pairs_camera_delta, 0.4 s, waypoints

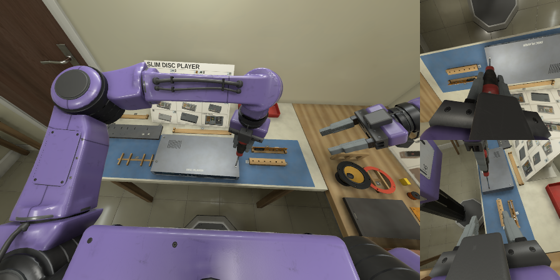R 344 2 402, -70 36 61, 7 -82 57, 55. L 105 17 458, 1 56 83, -91 -33 24, 30. Base. Head 2 55. Camera 590, 0 -57 -82

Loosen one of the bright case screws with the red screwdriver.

R: position x=+1 y=-1 z=+1 rotation rx=-0.1 ry=+0.0 rz=+0.0 | L: position x=-1 y=+6 z=+3 rotation rx=-0.6 ry=-38.8 rz=-55.5 grip=-30 | base forward=+0 left=+0 turn_left=+0.0
